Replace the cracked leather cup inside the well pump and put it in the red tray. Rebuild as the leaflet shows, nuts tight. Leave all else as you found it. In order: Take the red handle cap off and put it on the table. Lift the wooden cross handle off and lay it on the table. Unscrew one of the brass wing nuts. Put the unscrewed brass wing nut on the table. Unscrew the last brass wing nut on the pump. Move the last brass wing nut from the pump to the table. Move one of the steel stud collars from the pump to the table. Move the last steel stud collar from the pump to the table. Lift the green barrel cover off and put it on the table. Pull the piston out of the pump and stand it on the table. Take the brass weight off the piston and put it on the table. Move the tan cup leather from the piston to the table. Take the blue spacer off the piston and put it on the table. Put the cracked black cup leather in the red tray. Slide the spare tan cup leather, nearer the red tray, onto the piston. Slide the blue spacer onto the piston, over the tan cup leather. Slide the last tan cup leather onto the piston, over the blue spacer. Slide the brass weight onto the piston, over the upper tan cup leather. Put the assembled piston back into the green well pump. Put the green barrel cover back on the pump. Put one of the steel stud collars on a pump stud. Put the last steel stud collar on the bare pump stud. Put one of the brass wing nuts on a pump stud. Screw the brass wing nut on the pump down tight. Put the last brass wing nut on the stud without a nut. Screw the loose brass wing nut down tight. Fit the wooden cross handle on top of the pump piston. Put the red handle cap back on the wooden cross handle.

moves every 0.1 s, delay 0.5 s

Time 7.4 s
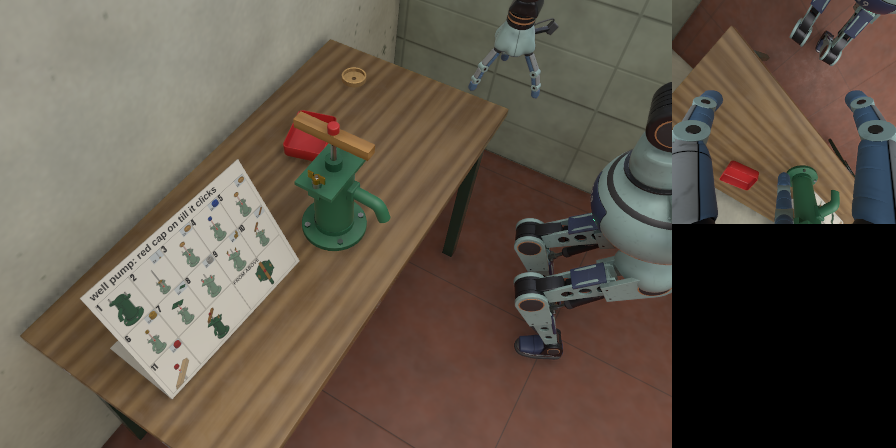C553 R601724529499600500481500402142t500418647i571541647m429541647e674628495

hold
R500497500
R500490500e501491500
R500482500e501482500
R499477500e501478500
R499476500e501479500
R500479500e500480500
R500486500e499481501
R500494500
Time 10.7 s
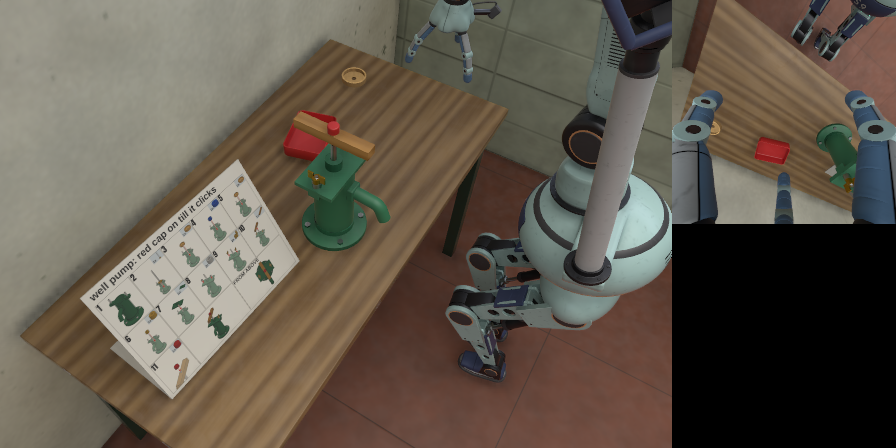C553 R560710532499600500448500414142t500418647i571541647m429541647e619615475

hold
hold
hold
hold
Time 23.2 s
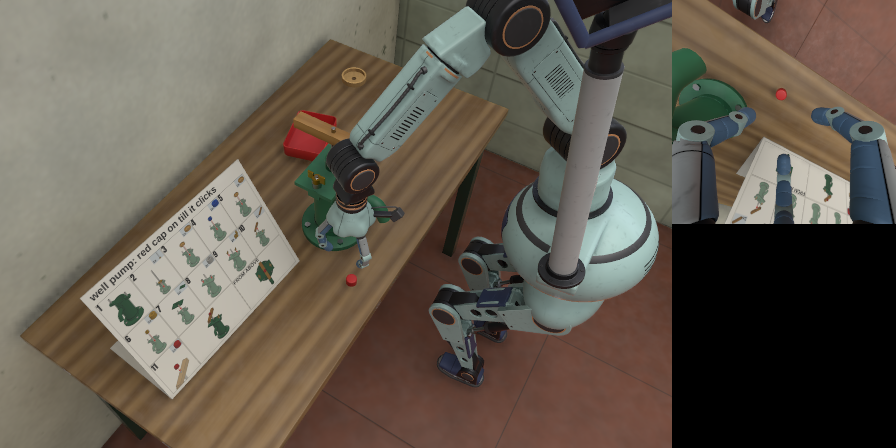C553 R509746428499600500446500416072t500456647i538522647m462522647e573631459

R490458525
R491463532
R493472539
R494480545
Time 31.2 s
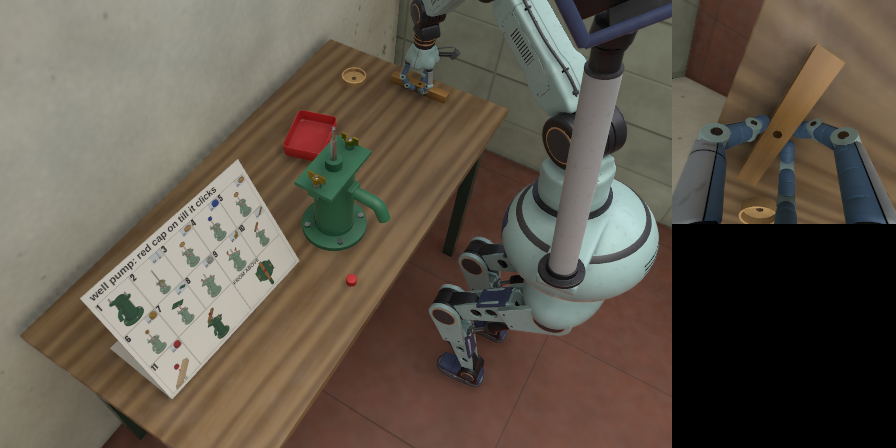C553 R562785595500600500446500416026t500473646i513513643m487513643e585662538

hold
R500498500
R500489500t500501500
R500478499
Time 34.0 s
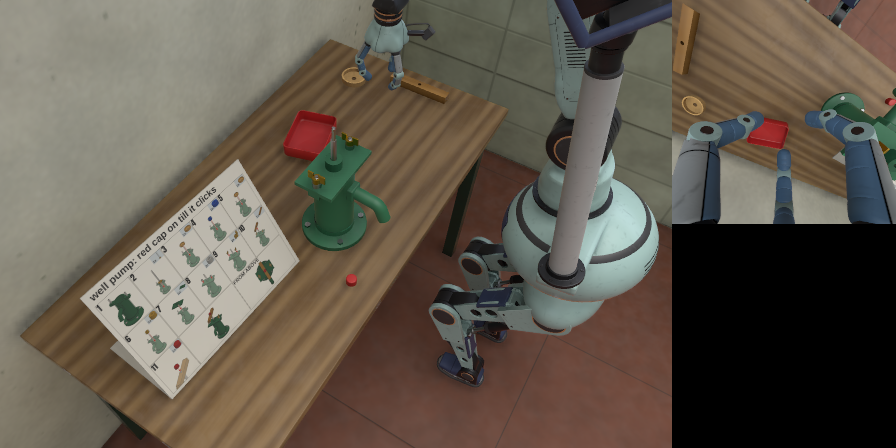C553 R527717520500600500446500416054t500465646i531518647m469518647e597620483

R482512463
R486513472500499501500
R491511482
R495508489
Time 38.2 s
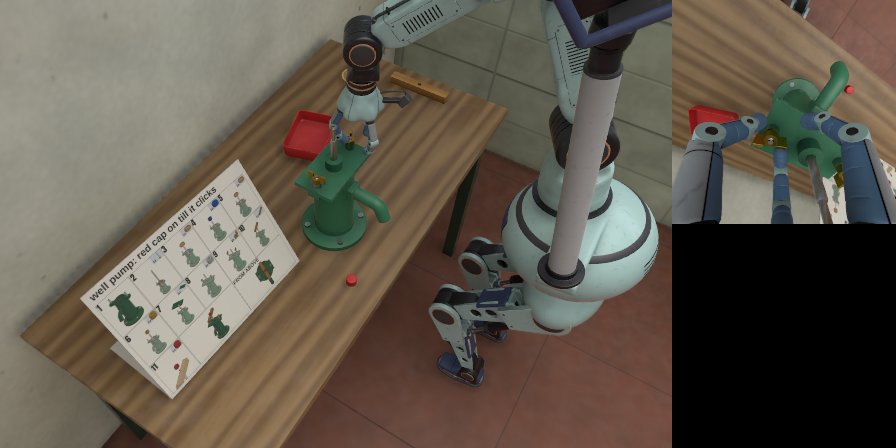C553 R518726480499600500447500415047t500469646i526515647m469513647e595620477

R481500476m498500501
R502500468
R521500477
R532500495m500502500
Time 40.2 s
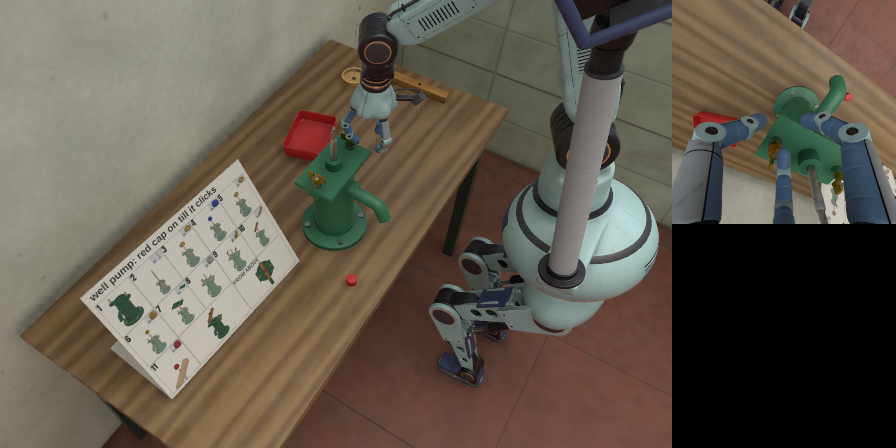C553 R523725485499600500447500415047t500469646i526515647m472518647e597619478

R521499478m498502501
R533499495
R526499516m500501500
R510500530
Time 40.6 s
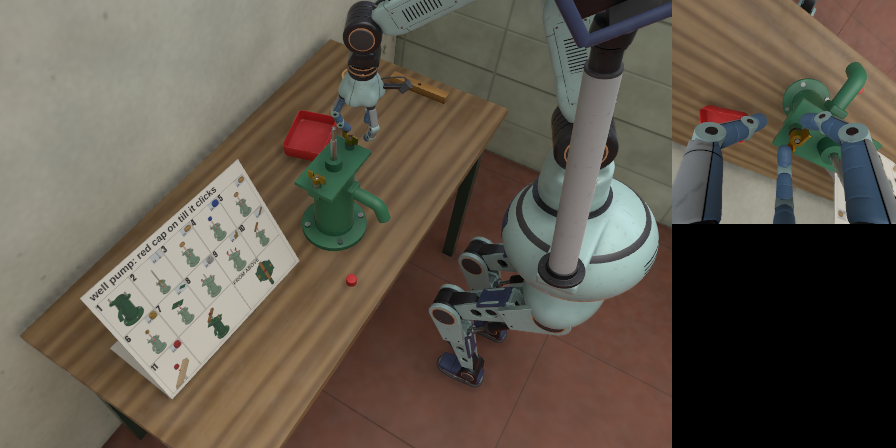C553 R512725488500600500447500415043t500469646i526515647m476513646e589623478

R488500526
R473500514
R475501500
R485500491
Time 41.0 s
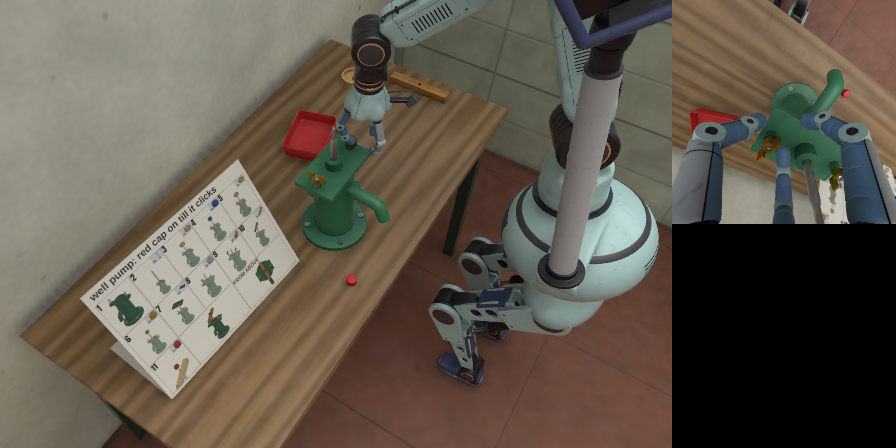C553 R522725481499600500447500415045t500469646i526515647m473515647e597619477

R494499489
R498500492
R499500496
hold
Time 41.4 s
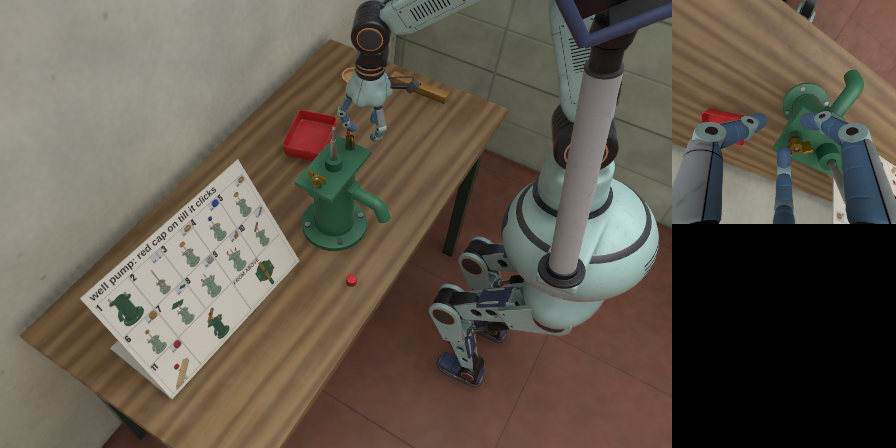C553 R516725490500600500446500416045t500469646i526515647m474515647e591622479

hold
hold
hold
R495502499500506500500t500501499i498499499m502499499
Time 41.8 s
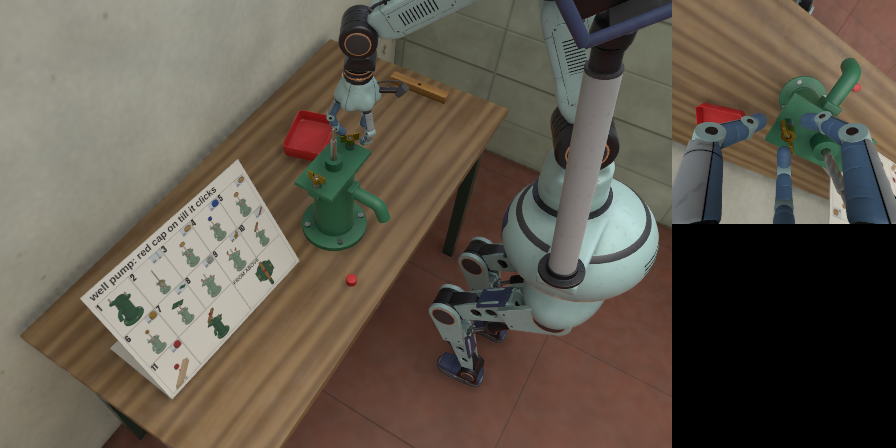C553 R513725486500600500447500415045t500469646i526515647m473515647e589622478

R490505498500511500500t500506498i492496497m508495497
R492508498500508500500t500501500i498499499m503499499
R497509499t500505499i494496498m507496498
R500506500t500501502i501500502m499501502
Rt500502500i498498500m502498500
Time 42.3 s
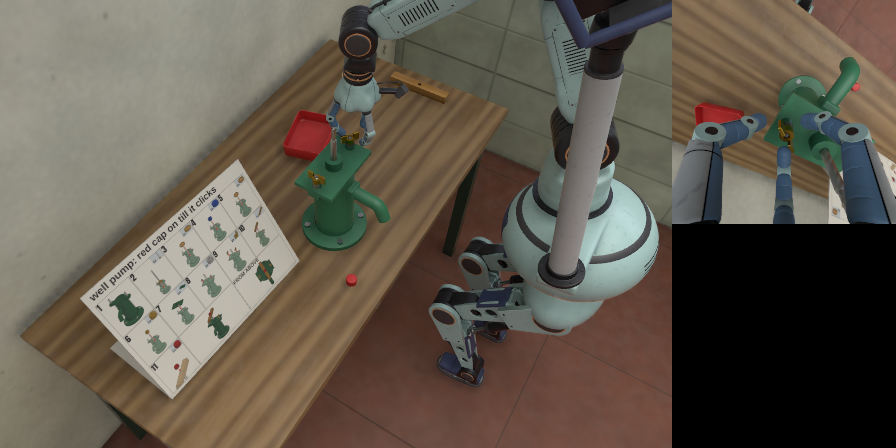C553 R513725486500600500446500416045t500469646i526515647m474515647e589623478

Rt500498501i503502502m497501502
Rt500499500i502501501m498501501
Rt500504501i497499501m503499501
Rt500504500m504498500
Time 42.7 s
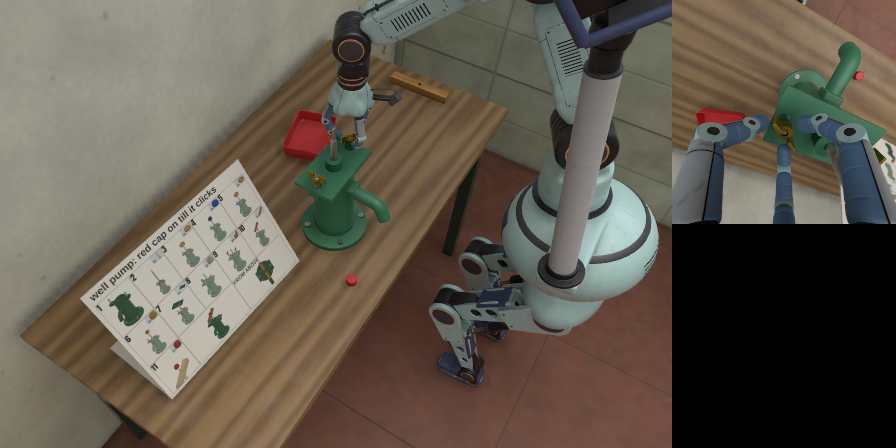C553 R510728486500600500438500422033t500474645i521512645m480512645e586624478

Rt500505500i496498500m505497500
Rt500505500i495497500m505497500
Rt500505500m504497500
Rt500505500i496497500m505497500
Rt500505500i495497500m505497500
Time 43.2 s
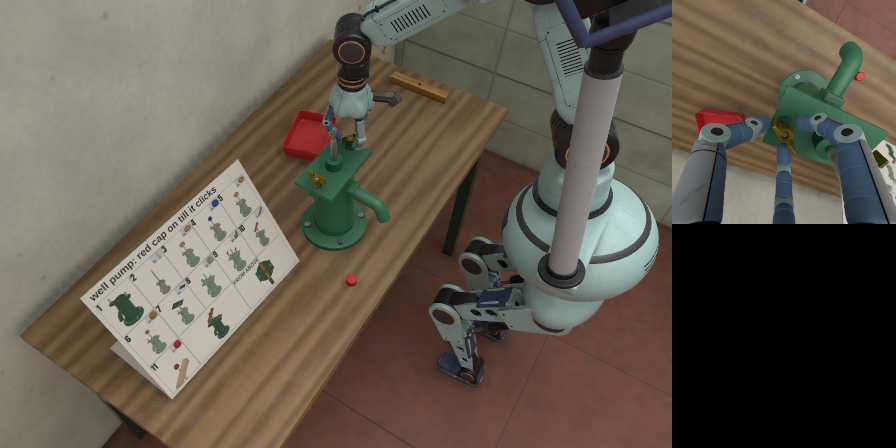C553 R510728486500600500438500422030t500476647i520512647m480512647e586624478

Rt500505500i495497500m503499500
R500500499t500501499i498499499m503499498
Rt500505497i493496496m510495495
Rt500510495i487493492m516492491
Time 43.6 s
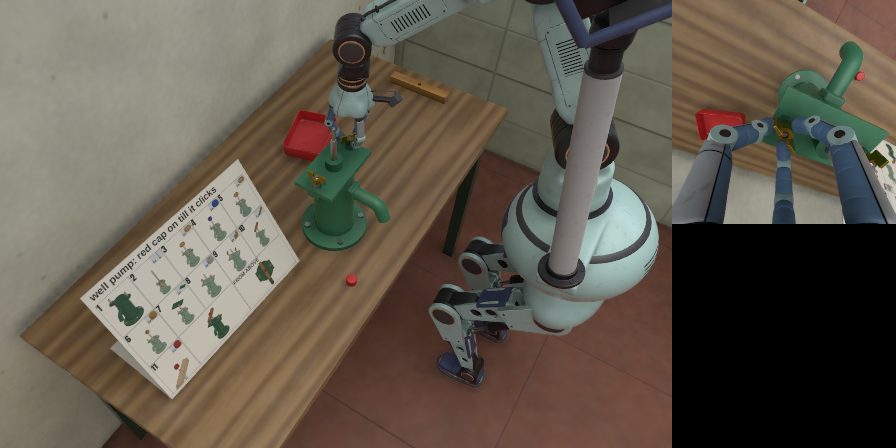C553 R510728486500600500438500422020t500482647i515509647m484509647e586624478

Rt500513494i483491490m520491489
Rt500510495i485492491m518493490
Rt500508496i487493493m516494492
Rt500509496i486493492m517493491
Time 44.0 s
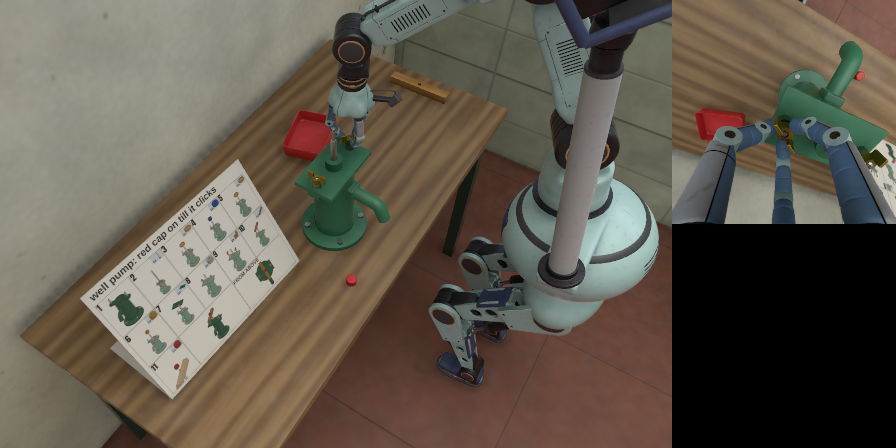C553 R510728486500600500438500422016t500484646i514508647m485507647e586624478

Rt500510495i484492491m519492490
Rm519493490
R501500500500499499500
R501499500500493499500
R500499500500487500500
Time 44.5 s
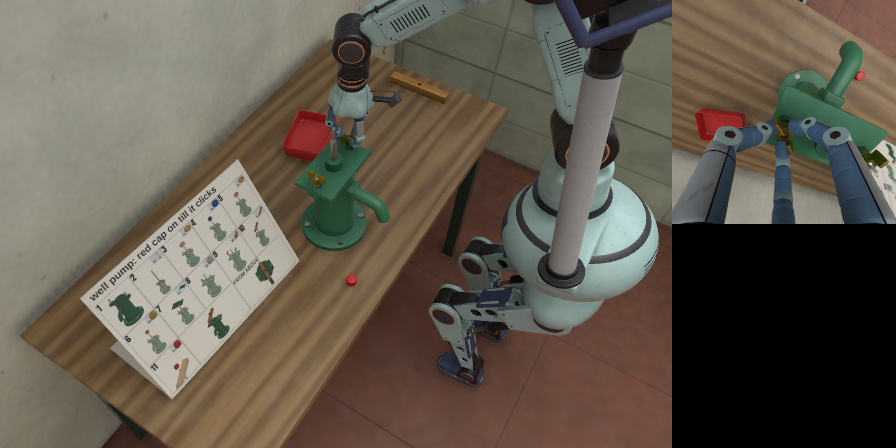C553 R510728486500600500438500422013t500486646i513507646m486506647e586624478

R501498499500485500500
R501495500500487500500t500508496i486494492m517495491
R500487500500493500500t500506497i488495493m515496493
R501478503t500508496i486494492m517495491
R504475515t500506497i488495493m515496493
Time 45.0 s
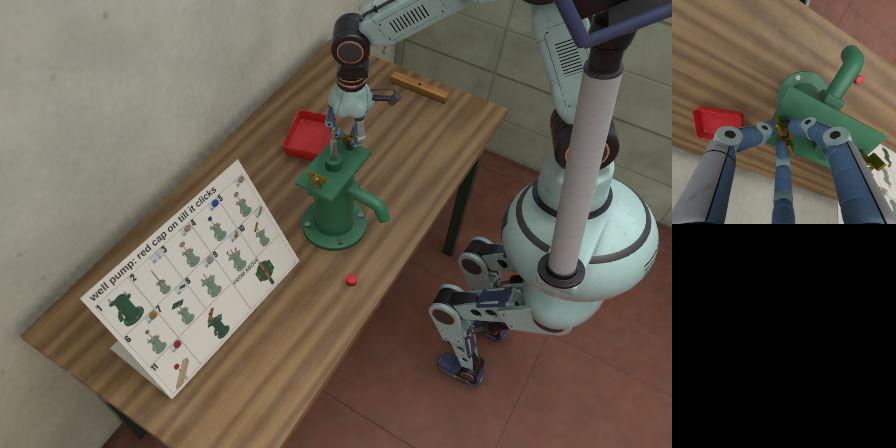C553 R510728486500600500446500416013t500486646i513507646m486507647e585624478

R506478529500502500500
R508489542499503500500
R511501549500503500500
R512513550500503500500
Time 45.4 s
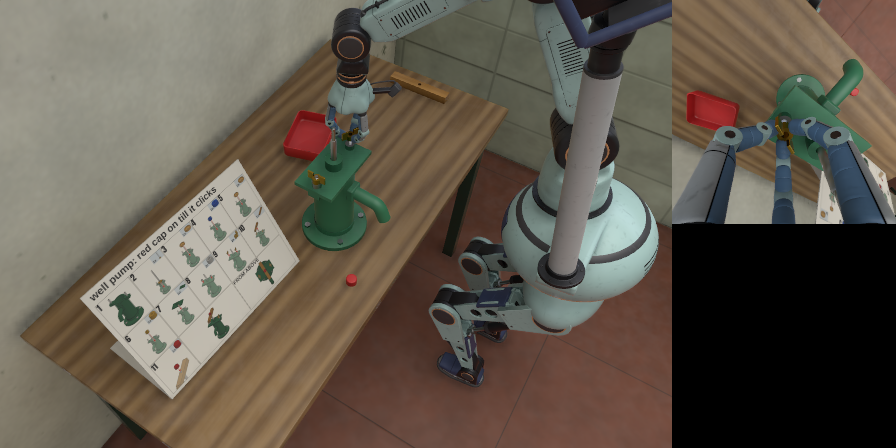C553 R510723486500600500457500410013t500486645i513507646m486507647e588623478

R511521548500504500500t500507497i485494493m516495492
R510528547501504499500t500508496i483493491m518494491
R510531544501503499500t500509495i482492490m519493489
R510533541501503500500
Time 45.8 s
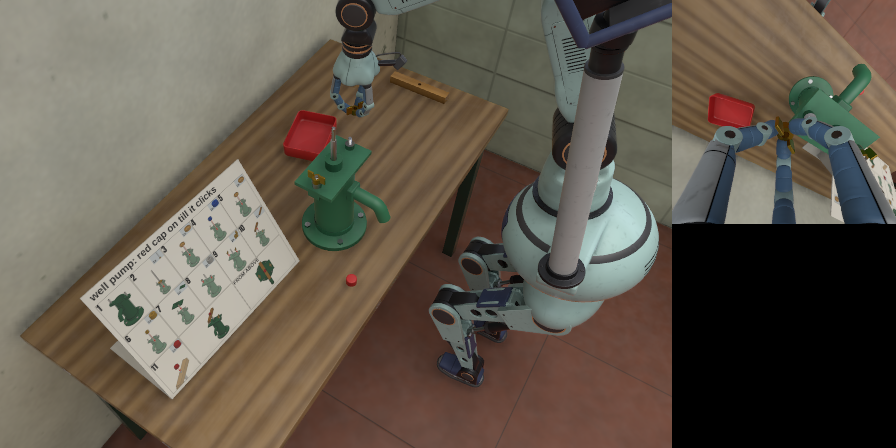C553 R514718505499600499453499412014t500486645i514507646m486508647e591622481

R510535540501503500500
R509537538501503500500t500508496i481493490m518493490
R508538536501503501500
R508540534501503501500
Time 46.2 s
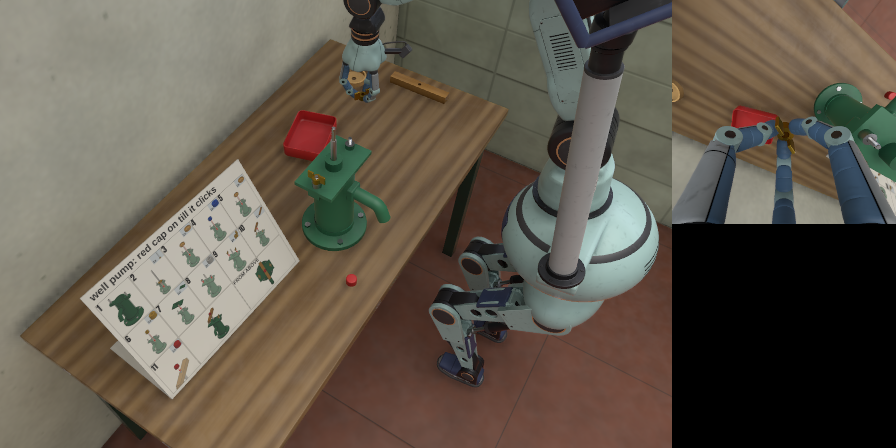C553 R519731525500600499449499414013t500487645i513507646m487508646e586626489

R508541533501503500500
R507543531500503500500
R507545530500504500500
R506546527501503500500
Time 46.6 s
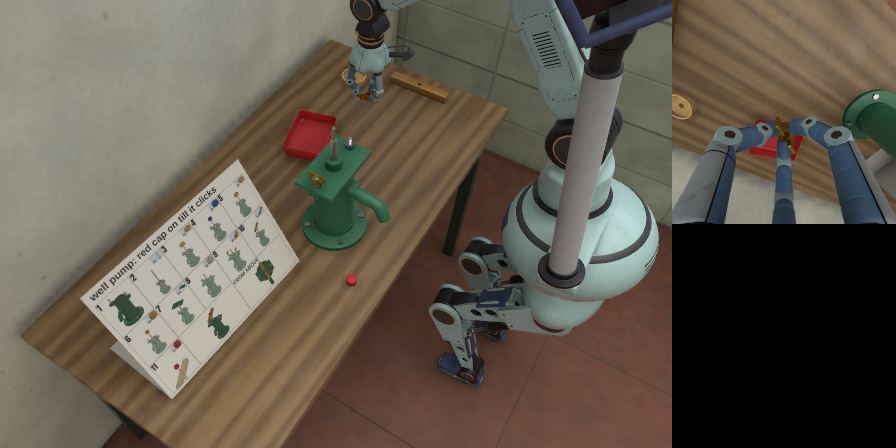C553 R522745540500600499445499416013t500487645i513508646m487508646e580633499

R506546522501503500500
R504542515
R502535508501502501500
R501524503
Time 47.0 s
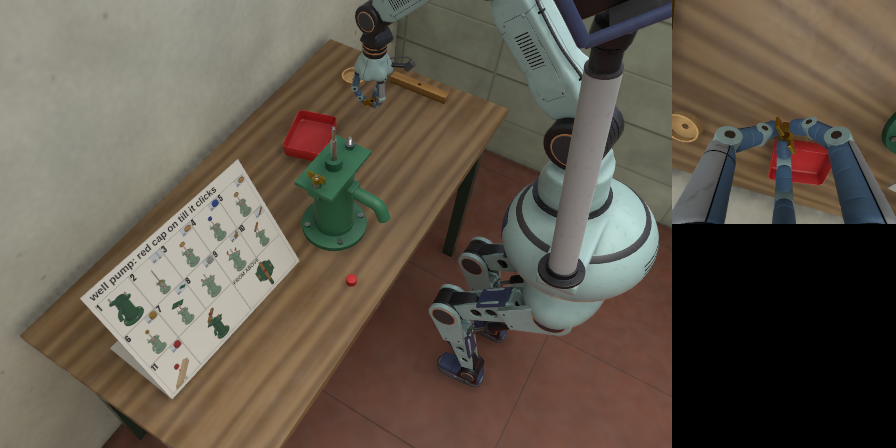C553 R526764554500600499441499419013t500487645i513508646m487508646e573644511

R500514500
R500506499t500505498i483495492m517495492
Rt500503499i486496493m514496493
Ri485496493
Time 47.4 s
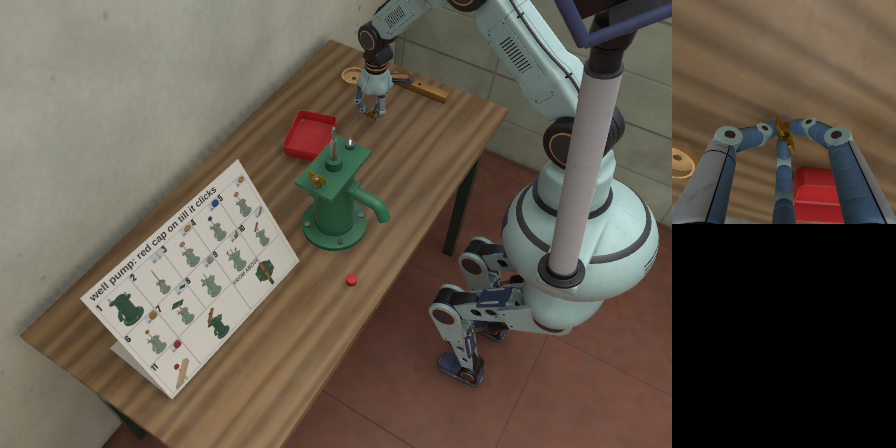C553 R527783561500600499438500421013t500487645i513508646m487508646e568656520

Rm515495492
Rt500503499i488496495m512497495
Rt500501499i496499498m504499498
Rt500499500i501501500m499501500
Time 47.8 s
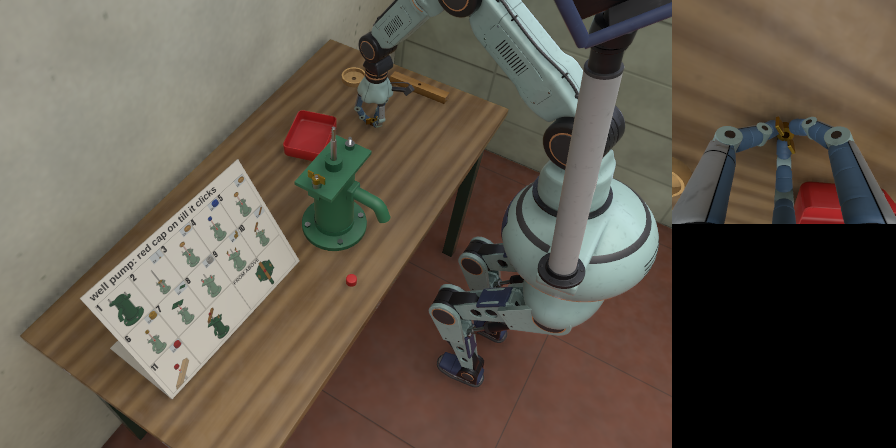C553 R528786561500600500438500422014t500486645i513508646m487508647e567659521

Rt500497500i503502500m497502500
Rt500495500i504502500m496503500
Rt500486501i512507500m487508500
Rt500487501i510506500m489507500
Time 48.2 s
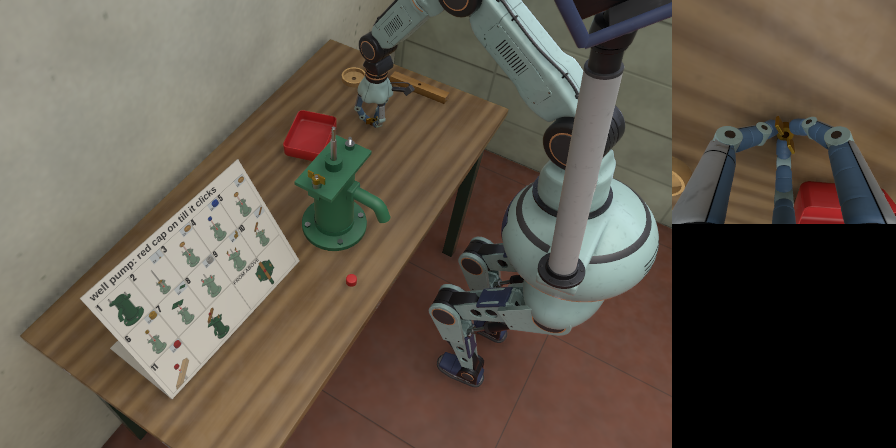C553 R528786561500600500438500422015t500486646i514508647m486508647e568659521

Rm493504500
hold
hold
R500498500t500499500
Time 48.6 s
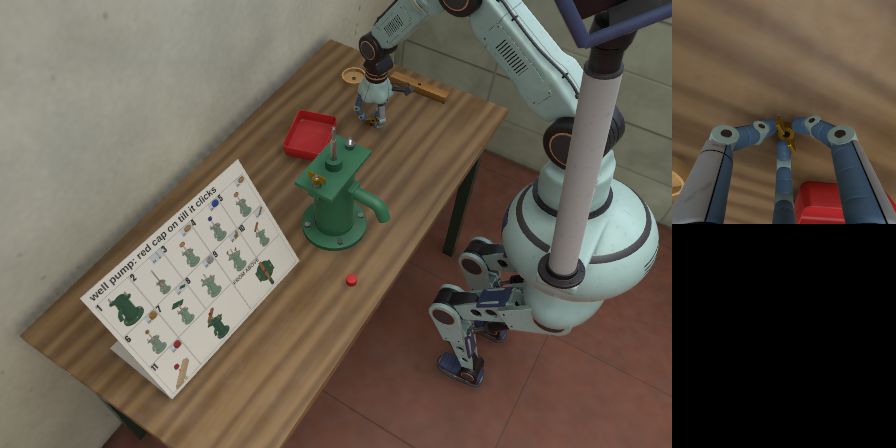C553 R528786561500600500438500422033t500476646i522512647m478513647e568659521

R500489500
R500477500
R499462499500503500500
R499451498500507499500
R498446494500509499500
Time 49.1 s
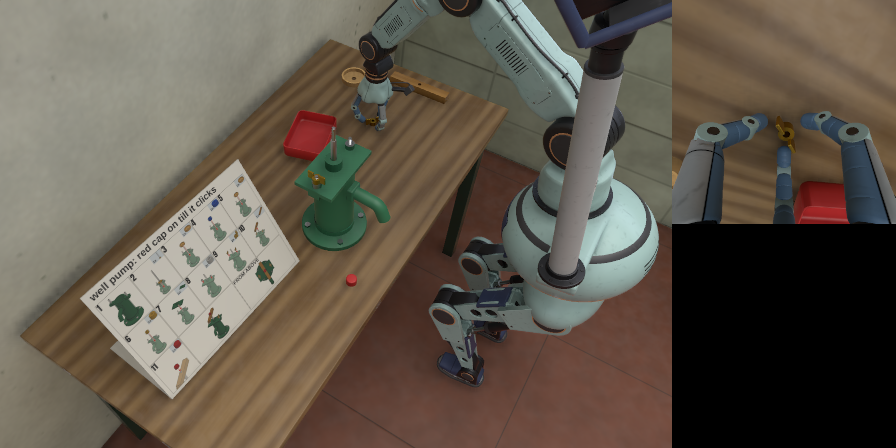C553 R528786561500600500438500422044t500470647i526515647m474515647e568658521

R497448491500509500500
R495448486499509500500
R493449481499509500500
R492452476500509499500
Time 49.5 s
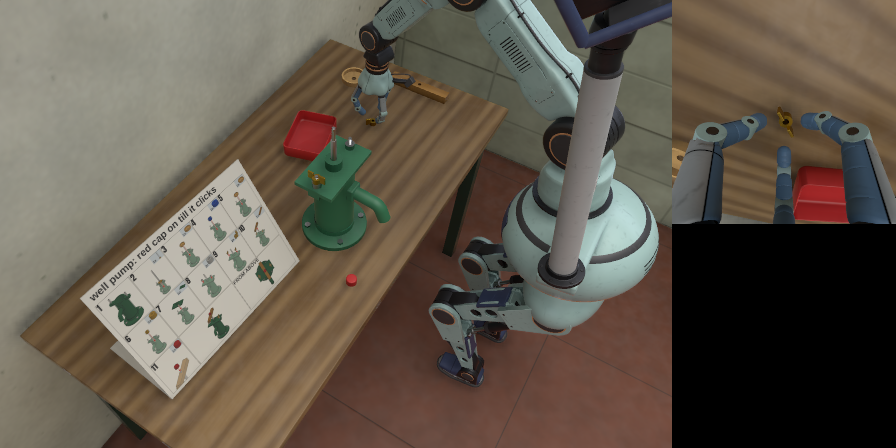C553 R527773561500600500435500424045t500470647i526515647m474515647e572649516

R490456472500509499500
R488458467500509500500
R488462464499508500500
R487466461499508500500
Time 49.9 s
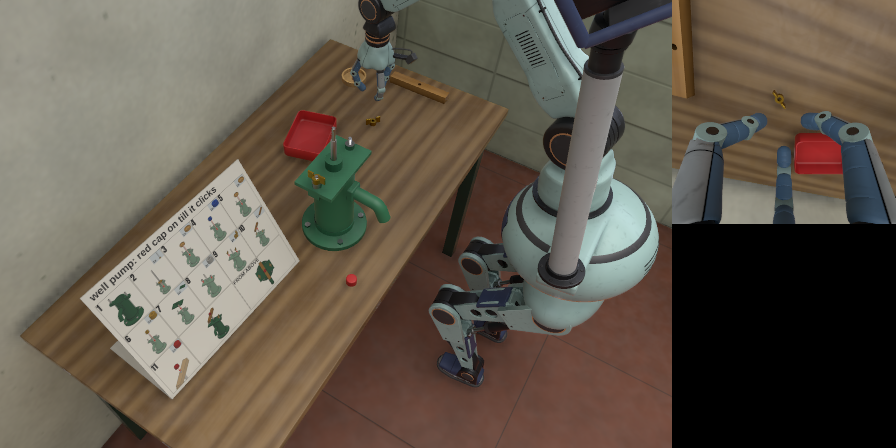C553 R526750556499600500425500434045t500469647i526515647m474515647e579637506

R485469458499509500500
R485472456500509500500
R485474455500509500500
R484475454499509500500
